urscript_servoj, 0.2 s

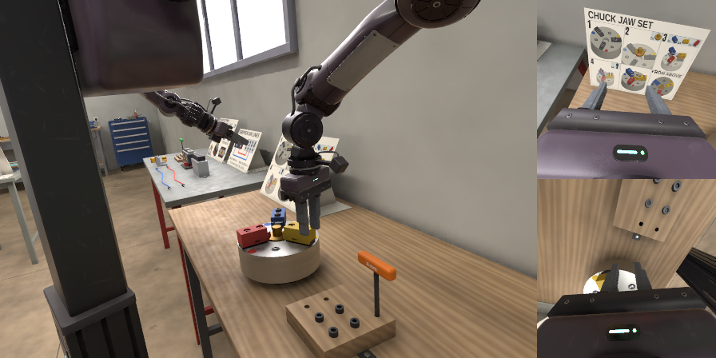R joints 65 50 -109 119 -61 -32 59, 288 -176 944, 0 0 -100, -100 -7 0, 28. L joints 86 82 -131 106 11 -14 -95, 540 374 1060, 81 -15 -57, -18 -98 0, 70. Torso joints 935. Base. Camera -198 -628 1232, 63 73 -26, 74 -67 -10
servoj([1.1369, 0.8793, -1.9108, 2.0728, -1.0707, -0.5600, 1.0222]) # right
rq_move(191) # right
servoj([1.5008, 1.4346, -2.2885, 1.8543, 0.1882, -0.2499, -1.6568]) # left
rq_move(93) # left
set_torso([0.935])
set_base([0.000, 0.000, 0.0000])

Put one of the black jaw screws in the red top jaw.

servoj([1.1552, 1.0549, -1.9994, 2.1316, -0.9500, -0.5739, 0.4768]) # right
